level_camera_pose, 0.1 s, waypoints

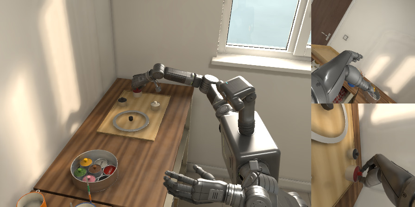R -112 896 1598, -19 76 62, -96 0 -29, 4, tips 15 32 124, 16 57 125, 6 44 69, -9 40 61, -21 40 55. L 85 639 630, -62 14 77, 77 29 57, 96, tips 15 12 123, 21 -106 124, 4 -106 125, -13 -107 122, -28 -104 102. Base. Camera 1858, 0 53 85, 100 -1 0
R472724649481576562404500471004t500500500i500500500m500500500r500500500l500500500 L521660408438514577577529557096t500500500i500500500m500500500r500500500l500500500 B500500500

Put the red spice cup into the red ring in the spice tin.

R471719644482576562404500472000t501512497i502489496m500500498r500500498l500500498 L521660407438514577577529556096
